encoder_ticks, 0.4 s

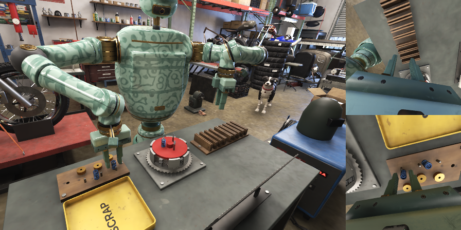R joints 95 53 -106 104 -122 87 15, 466 -276 900, 0 -1 -100, 22 -98 1, 29. L joints 100 44 -86 117 -124 116 107, 416 171 1041, -1 1 -100, 95 -31 -1, 34. Torso joints 333. Base. Camera 951 -299 1304, -81 39 -43, 40 91 6
3127,2650,838,3233,663,3034,2215,29,3184,2547,1067,3382,638,3370,3266,34,333,0,0,2048

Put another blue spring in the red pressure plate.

3128,2649,838,3232,664,3035,2213,0,3184,2547,1067,3382,638,3370,3265,34,333,0,0,2048
